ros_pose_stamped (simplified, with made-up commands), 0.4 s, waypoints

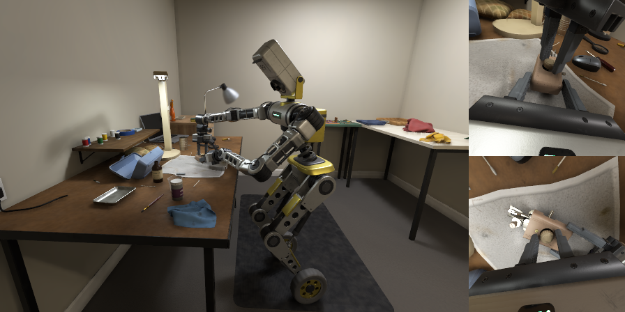R 480 -254 55, 2 1 -100, -92 39 -1, 33. L 462 -218 32, 43 -84 -34, -89 -46 0, 60. Base. Camera 550 1095 424, -19 -94 -28, -98 20 0
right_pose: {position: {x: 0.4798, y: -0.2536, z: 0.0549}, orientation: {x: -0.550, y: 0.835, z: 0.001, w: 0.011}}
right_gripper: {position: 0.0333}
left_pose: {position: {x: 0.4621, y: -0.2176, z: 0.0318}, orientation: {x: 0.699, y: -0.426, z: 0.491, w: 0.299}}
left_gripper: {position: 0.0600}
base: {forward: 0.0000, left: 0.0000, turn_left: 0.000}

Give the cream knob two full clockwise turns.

right_pose: {position: {x: 0.4800, y: -0.2538, z: 0.0549}, orientation: {x: -0.601, y: 0.799, z: 0.003, w: 0.010}}
right_gripper: {position: 0.0387}
left_pose: {position: {x: 0.4620, y: -0.2178, z: 0.0316}, orientation: {x: 0.699, y: -0.425, z: 0.491, w: 0.299}}
left_gripper: {position: 0.0450}
